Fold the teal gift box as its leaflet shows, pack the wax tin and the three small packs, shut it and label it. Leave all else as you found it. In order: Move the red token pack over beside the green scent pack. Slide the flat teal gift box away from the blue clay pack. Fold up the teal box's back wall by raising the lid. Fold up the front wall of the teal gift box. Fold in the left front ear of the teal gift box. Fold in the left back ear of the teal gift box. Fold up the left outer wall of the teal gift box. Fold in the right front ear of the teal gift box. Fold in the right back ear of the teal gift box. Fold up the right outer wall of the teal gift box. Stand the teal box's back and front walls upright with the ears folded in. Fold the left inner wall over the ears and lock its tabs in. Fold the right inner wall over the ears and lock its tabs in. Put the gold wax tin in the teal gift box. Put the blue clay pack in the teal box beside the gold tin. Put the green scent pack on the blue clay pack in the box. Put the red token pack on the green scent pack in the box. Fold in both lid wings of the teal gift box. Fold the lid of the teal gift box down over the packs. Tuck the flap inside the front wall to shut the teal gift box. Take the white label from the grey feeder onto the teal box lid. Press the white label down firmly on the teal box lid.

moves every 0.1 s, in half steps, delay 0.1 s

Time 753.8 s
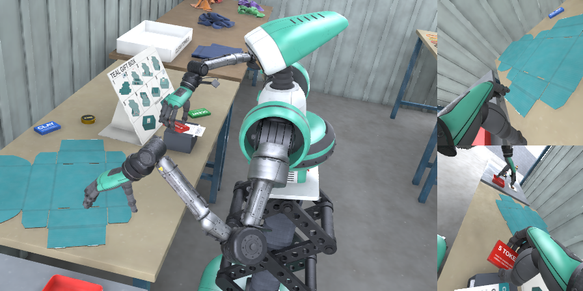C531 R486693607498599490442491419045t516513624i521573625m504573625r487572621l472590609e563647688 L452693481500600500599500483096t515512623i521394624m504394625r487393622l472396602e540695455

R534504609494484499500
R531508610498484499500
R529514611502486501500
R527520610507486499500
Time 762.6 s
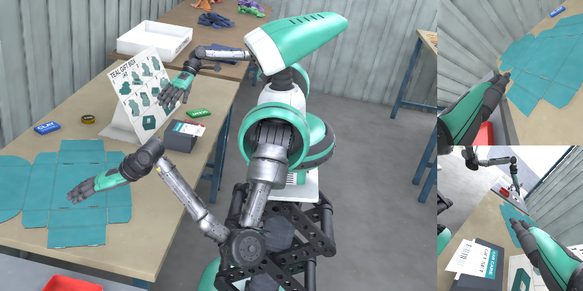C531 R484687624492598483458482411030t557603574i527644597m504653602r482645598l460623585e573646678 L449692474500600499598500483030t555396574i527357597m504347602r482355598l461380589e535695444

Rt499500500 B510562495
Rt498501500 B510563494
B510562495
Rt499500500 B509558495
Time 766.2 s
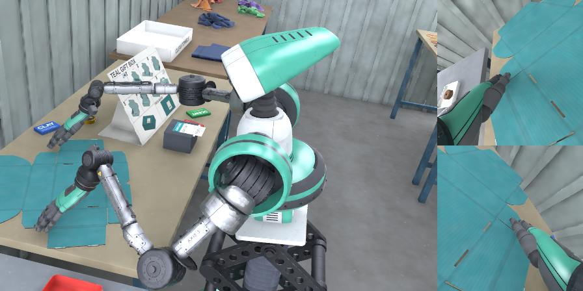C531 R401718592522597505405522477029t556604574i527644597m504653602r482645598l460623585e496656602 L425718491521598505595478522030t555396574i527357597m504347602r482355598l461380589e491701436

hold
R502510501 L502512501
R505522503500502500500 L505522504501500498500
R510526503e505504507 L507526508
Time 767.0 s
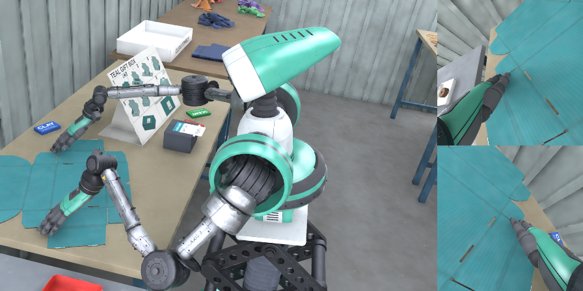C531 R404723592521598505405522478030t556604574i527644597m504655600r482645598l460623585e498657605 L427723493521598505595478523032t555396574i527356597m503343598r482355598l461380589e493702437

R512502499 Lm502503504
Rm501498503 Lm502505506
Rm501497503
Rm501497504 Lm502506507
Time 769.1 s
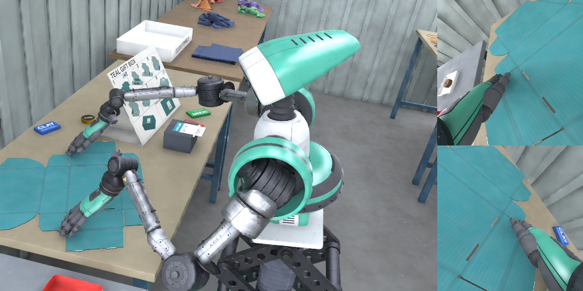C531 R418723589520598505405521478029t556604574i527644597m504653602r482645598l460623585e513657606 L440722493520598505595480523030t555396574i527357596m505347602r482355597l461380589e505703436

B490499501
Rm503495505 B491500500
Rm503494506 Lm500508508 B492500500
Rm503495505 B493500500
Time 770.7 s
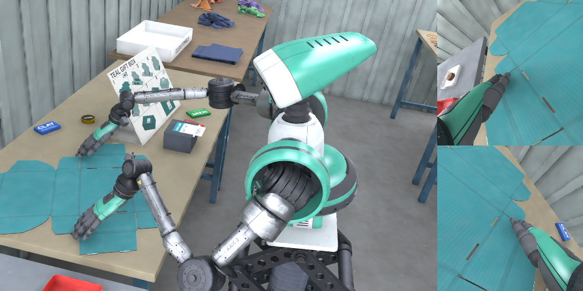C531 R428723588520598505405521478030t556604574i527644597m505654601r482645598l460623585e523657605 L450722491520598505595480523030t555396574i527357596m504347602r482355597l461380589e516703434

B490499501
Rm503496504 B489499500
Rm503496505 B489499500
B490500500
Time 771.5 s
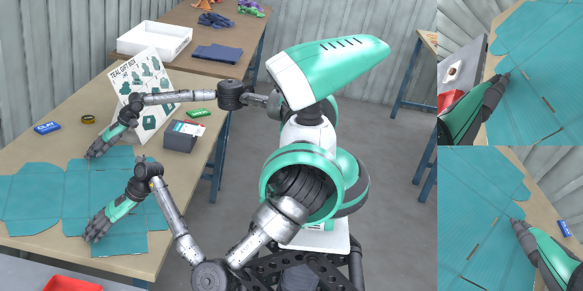C531 R435723586520598505405521478029t556604574i527644597m504654602r482645598l460623585e530657604 L458722490520598505595479523030t555396574i527357596m505347602r482355597l461380589e523703433

hold
Rm503496504
Rm503496504
hold
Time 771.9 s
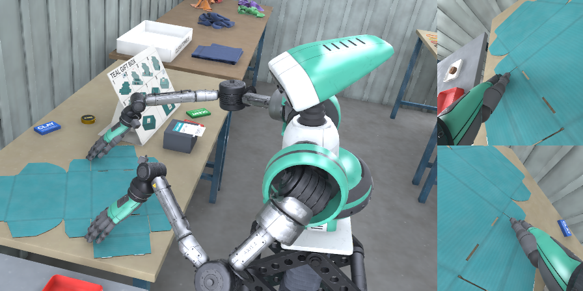C531 R437723586520598505405521478029t556604574i527644597m504653602r482645598l460623585e531657603 L459722489520598505595479523030t555396574i527357596m504347602r482355597l461380589e524703432

hold
R513502491 L515502492501500498500
R527502482 L530504483m500507507
R537502473m503497504 L543506476500500496500
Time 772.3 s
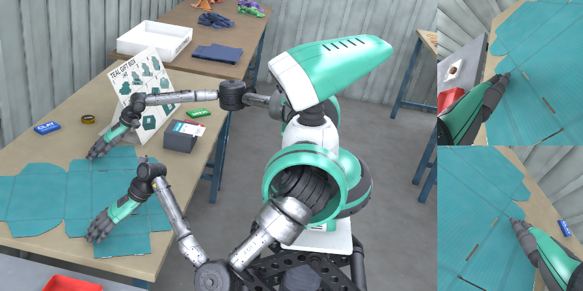C531 R438723585520598505405521478029t556604574i527644597m504653602r482645598l460623585e533657606 L461722489519598505595481524029t555396574i527357596m504348604r482355597l461380589e526703430

R543502470499496497500m503497504 L547506471502500492500m500505505
R549504463500498496500 L546506464502502492500
R555504460500502496500m503497503 L543506456501504494500
R562504459500506496500 L533506454500508496500m499505506
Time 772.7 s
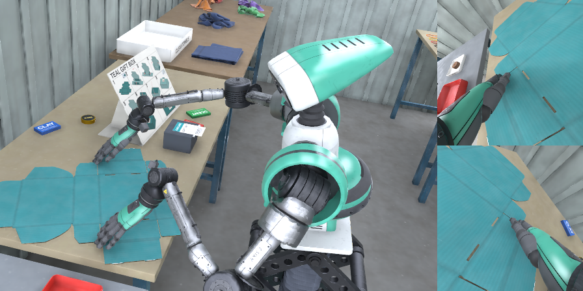C531 R445723580520598505405521478029t556604574i527644597m503654602r482645598l460623585e537657610 L468722484520598505595480523029t555396574i527357596m505347603r482355597l461380589e531704425

R567504461499510497500m505496504e532488531 L526506455501512494500
R567504466499512497500e531490528 L515506459501516494500
R568502468500514496500 L510506460501518494500m498505505
R570504474500516496500 L507506468500518496500
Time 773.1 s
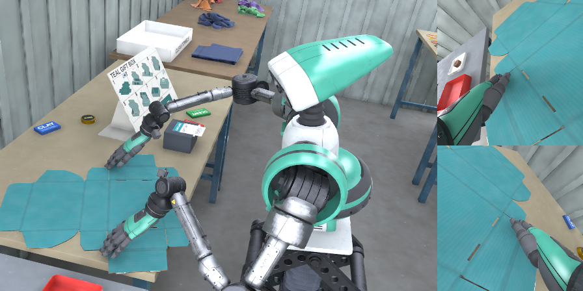C531 R459723572520598503403520486029t556604574i527644597m503654602r482645598l460623585e545655618 L474722474520598503597480514030t555396574i527357596m505347602r482355597l461380589e539703414

R573504477500516496500m505496504 L508506475500518496500m499504505
R573504482500516496500m505496504 L509506482501518494500m499505505
R574502484498516495500 L510506485501518494500m500505505
R573504486497516496500m505495505 L509506486500518496500m500505505
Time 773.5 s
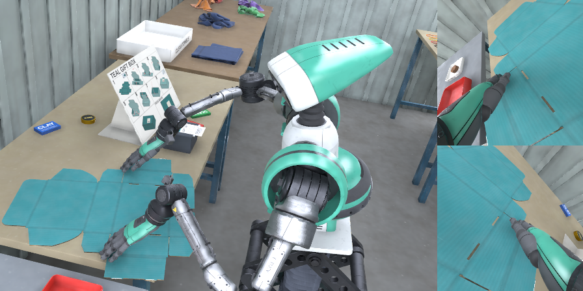C531 R471723569521598501402521498030t556604574i527644597m504654601r482645598l460623585e551655621 L475722470520598501598480503030t555396574i527357596m503346602r482355597l461380589e541701409

R573504486499516497500 L510504489500518496500m501506506
R574504484500516496500e531494515 L511504492500520496500m502507507
R574502484500516496500m502495506e527492513 L512504493500520496500m503507507
R570502485500514496500 L516504494500518496500
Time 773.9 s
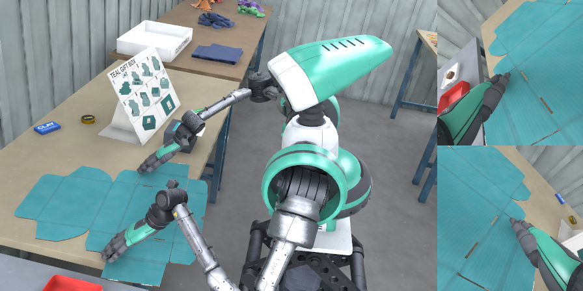C531 R487723566520598498403521511029t556604574i527644597m507654601r482645598l460623585e560654626 L476722467520598497597480489030t555396574i527357596m501346601r482355597l461380589e544698405

R564504486500512496500m500495506 L520504494500514496500m505507507
R555504487498508495500 L527504495501510494500m506507508
R547504489498504495500 L531504495m506507508
R530504492m500494506 L524506496500504496500m506507508
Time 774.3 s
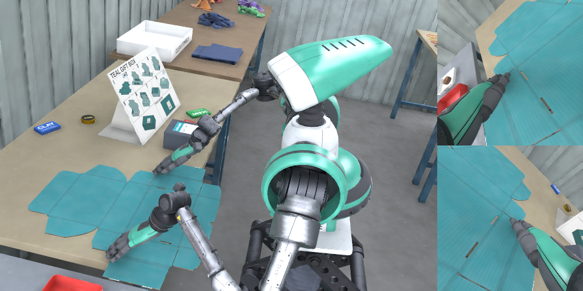C531 R499723563520598496404521519030t556604574i527644597m506654601r482645598l460623585e565655628 L480722466520598496596480482030t555396574i527357596m502346601r482355597l461380589e548697401

Rm500494507 Lm505507508
hold
Rm501494507 Lm505507508
R500498500m501494506 L503500504
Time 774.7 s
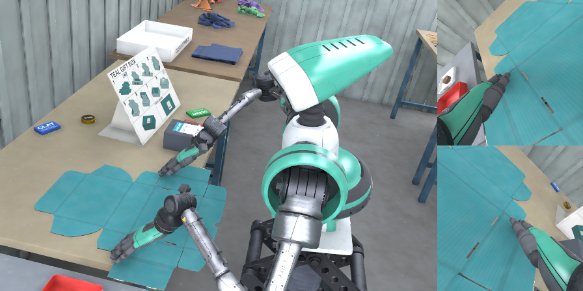C531 R501722563520598496404521519030t556604574i527644597m504654601r482645598l460623585e565655628 L482722465519598496596480482030t555396574i527357596m504346602r482355597l461380589e549696401

R489472508499494497500m502493507 L502480510501506498500m505506507
R476444517499488497500m502494506 L500462522504510502500m505508508
R467438531498476499500 L510472540508516511500m504507506
R467452542497466501500m499504496 L521500554512520517500m498496496
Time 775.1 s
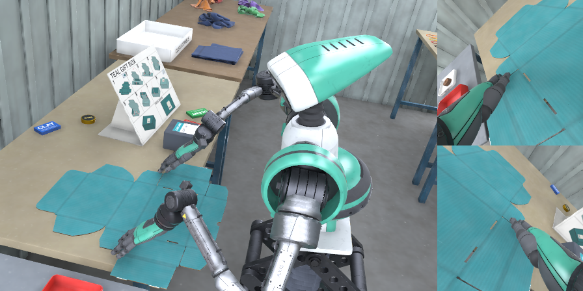C531 R499715565522598497403522514027t556604574i527644597m506648608r482645598l460623585e567652629 L482718468517598497596482477027t555396574i527357596m509353610r482355597l461380589e547697402

R468464549498460504500m499505495 L528522562514524522500m496494494
R468464549498460504500m499505495 L529526565516524523500m496494493
R467466551499460502500 L528524562516524523500m498497496
R465466550499460502500 L528524562515522525500
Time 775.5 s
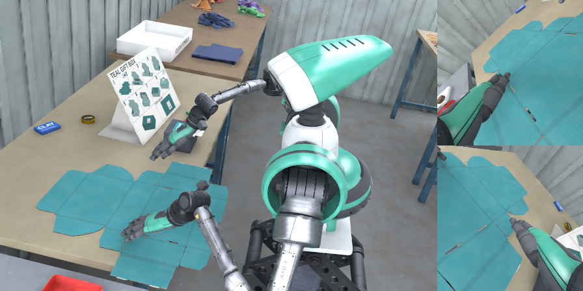C531 R492708575520598501403520487029t556604574i527644597m505653603r482645598l460623585e572649631 L487722481503600505592499461029t555396574i527357596m505349604r482355597l461380589e554699402

R466468548498460504500 L528526562515522525500
R468466549498460504500e500486500 L527526564516522523500
R468466549498460504500 L526526561516522523500
R468466549500460504500 L526526561515522525500
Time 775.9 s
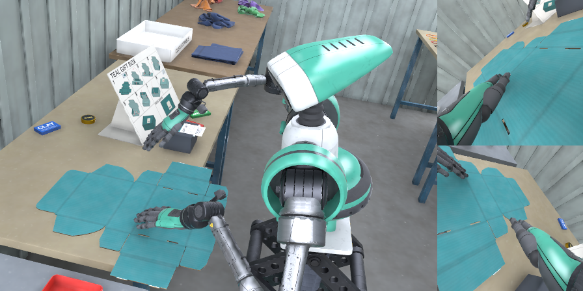C531 R486702583518598505409519463029t556604574i527644597m505654602r482645598l460623585e573648631 L491726493489598514585516449030t555396574i527357596m505347602r482355597l461380589e560700402

R468470549501460503500 L526528561515524525500
R468468549501460503500 L526526561516524523500
R467470546499462502500 L522526555515520520500
R467476542498466504500 L520526545512516517500
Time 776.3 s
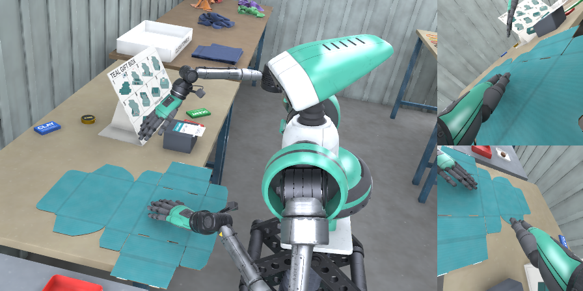C531 R478694595514599509425517437029t556604574i527644597m505654602r482645598l460623585e567646629 L496732507475593528569537438030t555396574i527357596m505347602r482355597l461380589e568703405

R467486531498472504500 L513524528507510512500
R469496523498478504500 L506524514504506506500
R469502518498482504500 L503524504
R469506514496486503500 L500520500502500501500
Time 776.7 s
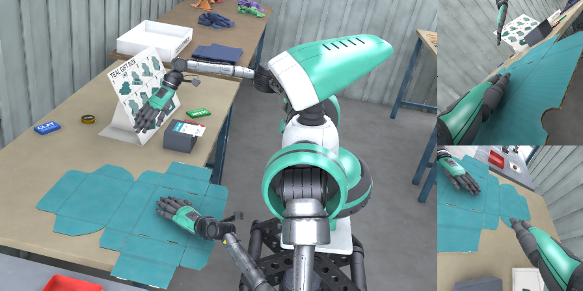C531 R472692601510599510437514423029t556604574i527644597m505654602r482645598l460623585e561647627 L498737513470589534562545435030t555396574i527357596m505347602r482355597l461380589e570704407

R476512508 L496512500504500511500l499497496
R484518501499498502500 L493506501504500520500l499498496
R488520497499500502500 L490502502505500527500t499500500l499498496
R487520494499500502500 L490502502507498528500l499500499
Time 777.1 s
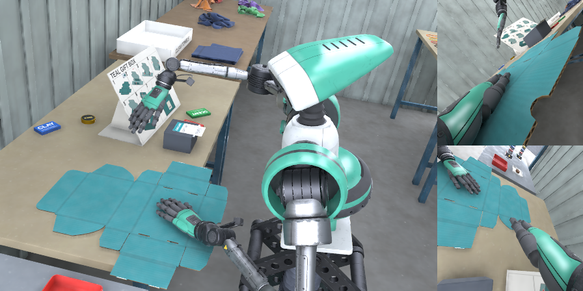C531 R467694602509599509441512420029t556604574i527644597m505654602r482645598l460623585e557648625 L497739513464586536558551436030t555396574i527357596m505347602r482355597l461379588e573705409

R487520494499502502500 L488502501506498529500l499498497
R488522497498502504500 L488502501504500529500t501500500l500501501
R488526497496502503500e495504497 L490502502505500527500t502500500l500497496
R488534497496500503500 L490502502504498524500
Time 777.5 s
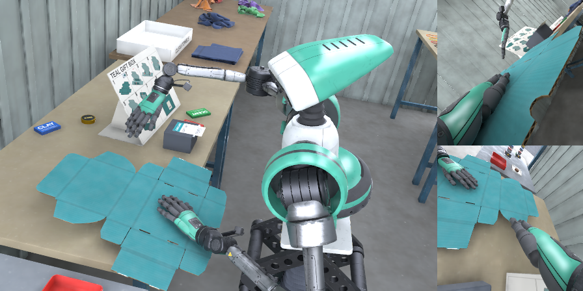C531 R465699601507599507440510420029t556604574i527644597m505654602r482645598l460623585e556650625 L495738514448576539547563439030t554396574i527357596m505347602r482355597l460380589e583707414

R487558496494500504500 L491502500503498517500
R487584494490500506500 L494502499502500510500
R485598489489500510500 Ll499498497
R483592481489498513500
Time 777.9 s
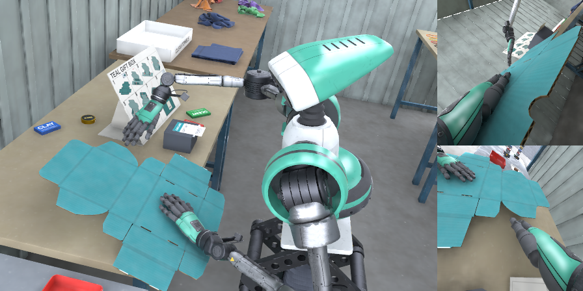C531 R462713600504600502440504420029t556604574i527644597m505654602r482645598l460623585e554656623 L493738514439568541539570440030t556396574i527357596m505347602r482355597l461379588e589708420

R477572460490496517500e488534488 Ll499498497
R470552443489494519500
R464536427488492521500
R464530423490490522500
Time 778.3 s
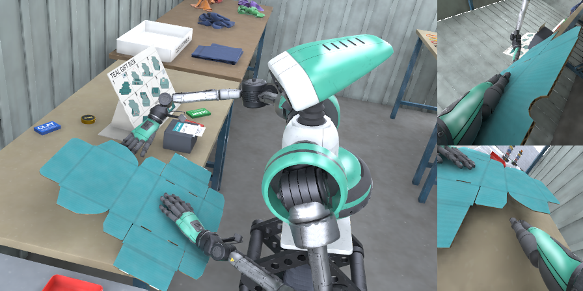C531 R457725592494600495442492419029t556604574i527644597m505654602r482645598l460623585e552662621 L493738514439568541539570440030t556396574i527357596m505347602r482355597l461379588e589708420

R464526423490490522500
R466524428490490522500 L498500499499500497500
R473520445490492515500 L501502498498500490500t499500501
R482512467493496510500 L504502497497500483500
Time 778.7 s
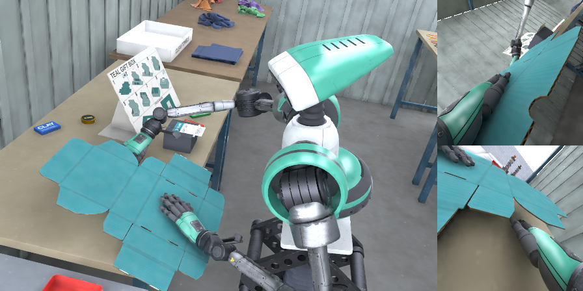C531 R449732575479597485451477416029t556604574i527644597m505654602r482645598l460623585e547671614 L493738514440569540540569440030t556396574i527357596m505347602r482355597l460379588e588708419

R491506482495498506500 L505502498496500476500
R495504491496498505500 L506502496495500473500t500500501
R496502494496498503500e495500497 L508502497494500471500
R495498496497498501500 L510502498494500471500t501500499l500498497e441490465
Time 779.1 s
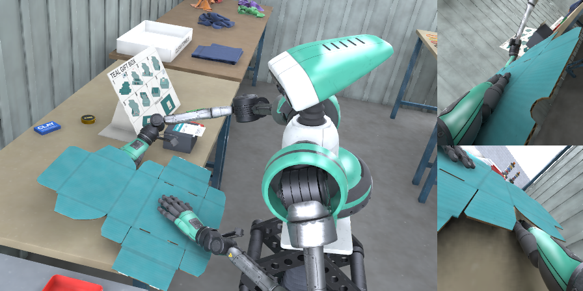C531 R447733572476595481454472416029t556604574i527644597m505654602r482645598l460623585e546673612 L495739514452579538550560438030t556397575i527357596m505347602r482355597l461378587e579706412

R497496496499498502500 L510502498494500471500
R497498496499498502500 L512502499494502471500t499499499r500500499l499499497
R497496496499498502500 L512502497492502470500
L512504497492502470500i500501501r501501501l499500498
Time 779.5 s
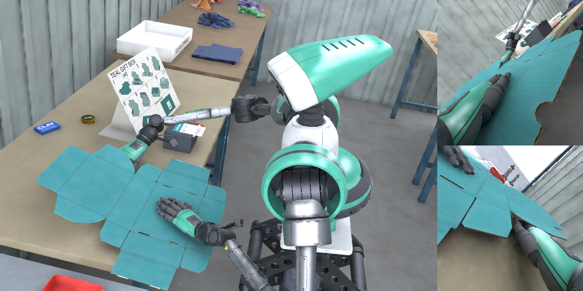C531 R446733571475595480455470416029t556604574i527644597m505654602r482645598l460623585e546673612 L497738513465587535559550437031t557396574i527357596m504346601r482354596l460377585e571705408

R499498497 Ll500500498
L504510500497500488500m500503503r501501502l500501498
Lt501500500i500501502m500503504r501503503l500500498
Lm501504505r501504505l499501498
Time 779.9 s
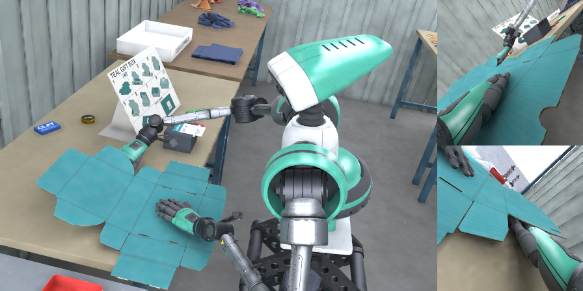C531 R446733570475595480456470415029t556604574i527643597m505654602r482645598l460623585e545673612 L499738513476591533565541436031t556396574i527356596m504344599r482352594l460375583e566704406

Ll500503501
L503514499t501500500i499502503l500501501
L503518499t499500500i499502502m501505506r502505506
L503520499t499500500i500501501m501506506r502506507l500500502
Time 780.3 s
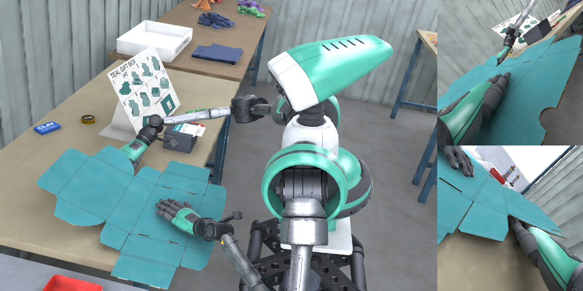C531 R446733570475595480456470415029t556604574i527643597m505654602r482645598l460623585e545673612 L499738513476591534565541436032t557396574i527355596m504344599r482352594l460376581e566703406

L503520499t497499500i500502502m501506507r502507508
L503520499t498499500m501507508r502507508l500501503
L503522499t498499500i500503503r502508509l500502503
Ri499501499 Lt501500500i500502502m501508508
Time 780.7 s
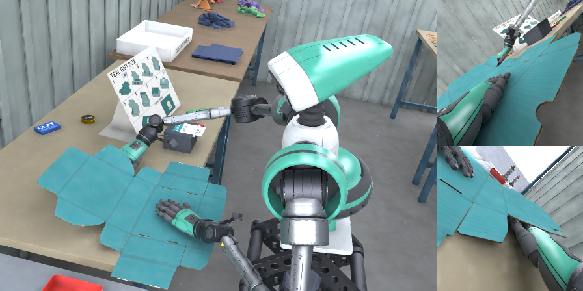C531 R446733570474595480456470415029t556604574i527643597m505654602r482645598l460623585e545673612 L499739513475590535564542436031t555396574i527356596m504345599r482353594l460375582e567704406

Li499503503m501508508r502509510l500501502
Li499502501m501508508l500501502
Ri500501499 Lt501501500i499503502r502509510l500502502
R497494496498498499500i500501498 Li500502501m501508509l500502503
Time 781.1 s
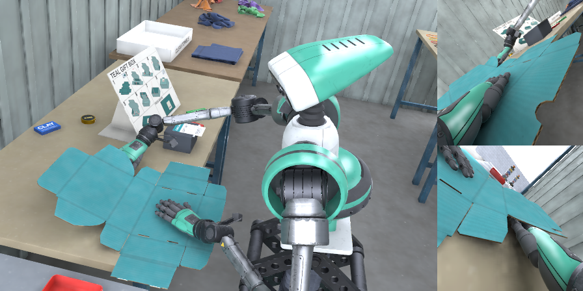C531 R446733570474595480456470415029t556604574i526644597m505654602r482645598l460623585e545673612 L499739513474590535564543436030t556396574i527356597m504346600r482353595l460375583e567704406

R492474480496490503500i500500499 L505524498t499500500i499503502r502510510l500503503
R486450464497480507500 L505526498t499500500i499502501l500504504
R495436455500472509500 Li500500498m501508509r502510510l500502502
R512436457507470508500i501500500 Li500499497m501508509r502510510l500503504
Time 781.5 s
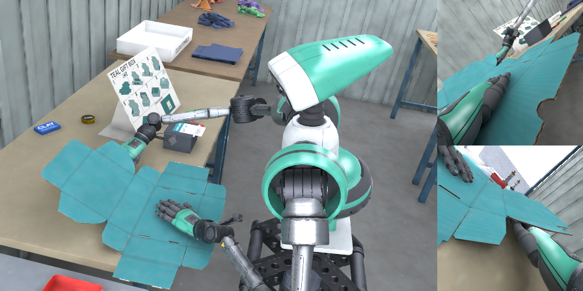C531 R445729567474593476462467413030t556604575i526644596m505654602r482645598l460623585e543673610 L499739513473590535564544437030t556396574i526357597m504346601r482354596l460376584e568704406

R535444459514468509500 Li500499496l500503504
R549456463519470507500e513466524 Li500498495r502511511l500504505
R557470470523474502500i500500501e514464527 Li500498495m501508508l500504504
R558478472527480500500e515462525 L504526500i500500499r502511512
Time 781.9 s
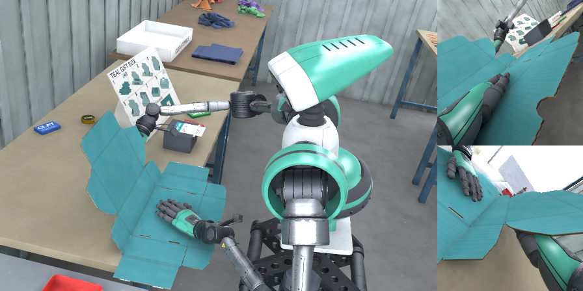C531 R451717558473594479486475404029t553605575i527644596m505654602r482645598l460623585e544666614 L499739513473590535564544437031t555396574i527355594m504346601r482354596l460376584e568704406

R560484478531486495500t504499499 Li500500502m501508509
R558484481534492494500t505499499 L503526499i500502505m501510510r502512512l500505505
R561490483535502492500t506498498 Li500502503r502511512
R564494477535508492500t507498498 Lt499499501i500502503m501509509
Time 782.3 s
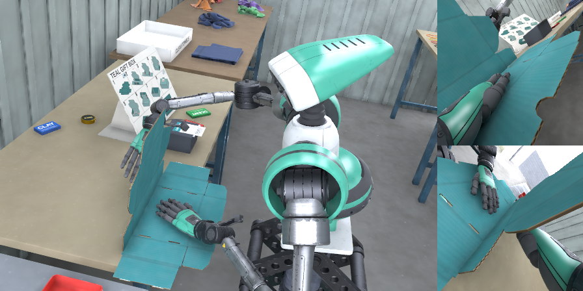C531 R462713555476597496494494400029t552605575i527644597m505653602r482645598l460623585e546660617 L499739513473589535563544437032t555396574i527354594m504346601r483354596l460376584e568704406

R562498477530512492500t505499499 Lt500500501i500501501m501510510r501512512l500505505
R558504477528514493500t501500499 Lt499500500r501513512l500504505
R548510483523512493500t501499500 Lt501500500r501514513
R535512488518510495500t505498500e494484499 Lt501500500r501512511l500504505
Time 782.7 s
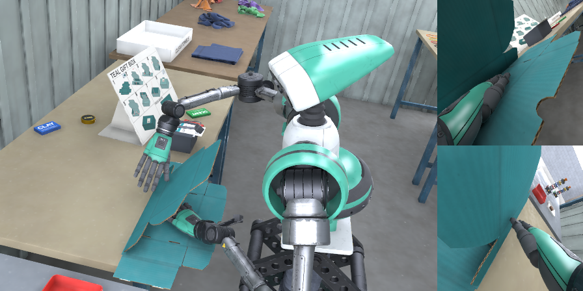C531 R476713551482596521485519403029t554605574i527644597m505653602r482645598l460623585e547654619 L499739513472589535563545437030t554396575i527356596m505346601r483355597l460377584e568704406

R518510495t505498500 Lm500510510l500505505
Rt506498500
R501506498t509496500 Lt501500500i500501501l500505505
R501506498503498499500t510496500 Lr501512512
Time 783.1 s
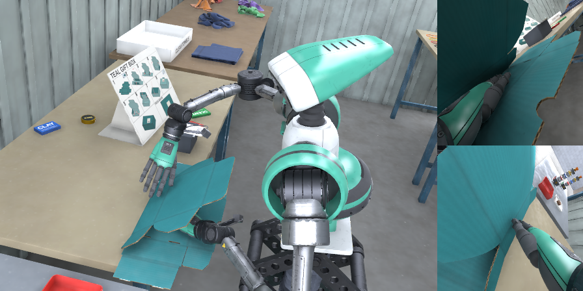C531 R480714550485595527481524405028t550606574i527644597m505654602r482645598l460623585e547652619 L499739513472589535563545437030t556396575i527356596m505347602r483355597l460377585e568704406

Rt511496501 Ll500505506
Rt513495501
R494504504500498500500t511496501 Lt499499500l499505506
R466494526489496499500 L503526499i500501501l499505505
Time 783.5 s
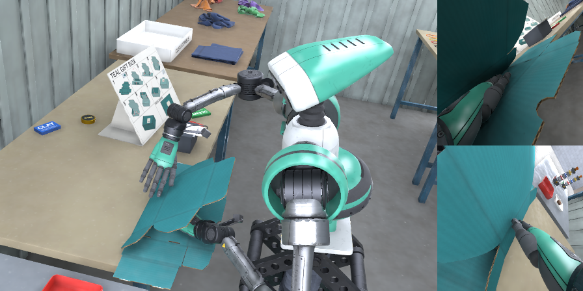C531 R480714550486595527481524405028t551605574i527644597m505654602r482645598l460623585e547652619 L499739513472589535563545437030t557397574i527356597m505347602r483355597l460377585e568704406

R434484555480496499500t512495500 L503522499
R420478579474498499500 L503518499t498499500l500506506
R430478586478502496500 L503514499t501500500l500505505
R455480594484508492500t504498500 L503508499t500501500r501512511
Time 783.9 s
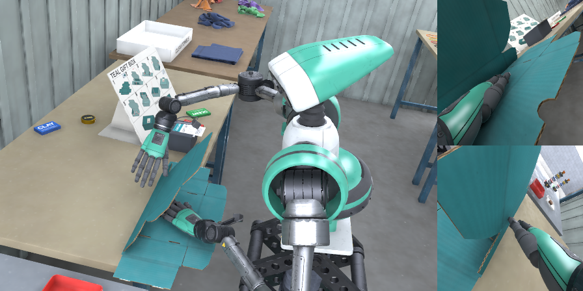C531 R470711559487598515483513402032t562601574i527644597m505654602r482645598l460623585e547654619 L499738513473590535563544436029t555396574i527357597m504347602r482355598l460378586e568704406

R476480601492512489500e510492507 L503502499t501500500m500508508l499504503
R494482610497514488500t496502500e511486510 L503494499494502488500t499500500i500499499m500507507r501510509l499502502
R505482611498514486500t493503500e513486511 L501488498495504491500t500499500
R519484604499512488500t492503500e524490516 L502480492496512489500m500504504l500499499
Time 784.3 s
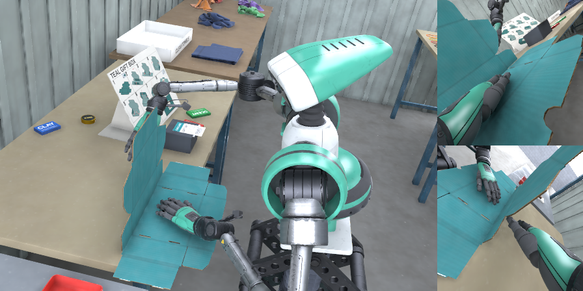C531 R464707579495600507476506403033t564600574i527644597m505654602r482645598l460623585e549653620 L499736513475591534564541435028t556396574i527357597m504351606r483359601l460381589e566703405

R531480597497508492500t495502500e533488520 L502472483496520489500m500504504r501507506l501497497
R544476592497504496500 L501464474499530488500t501500500m500498499r501506505l501497496
R551478584496502498500 L502462472501534489500m500493493r500497497l500497497
R537486553 L501474480500522491500m500494494r499491492
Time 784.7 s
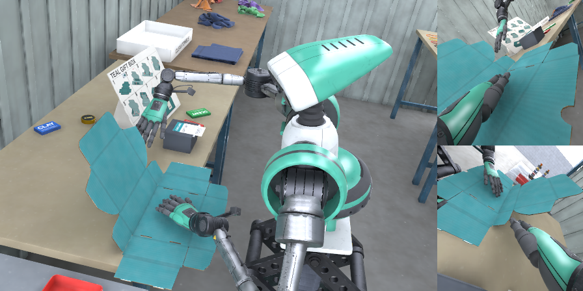C531 R472702601501600505471505405030t556604574i527644597m505654602r482645598l460623585e559651626 L499730509487593535556536425027t556396574i527356596m504353609r484368609l460378586e550690395

Lt498500500m500494493r499490491
R500500500500500500500 L500500500501502498500t499500500m500495494r499493493
L498500499r500496496
Lm500498497
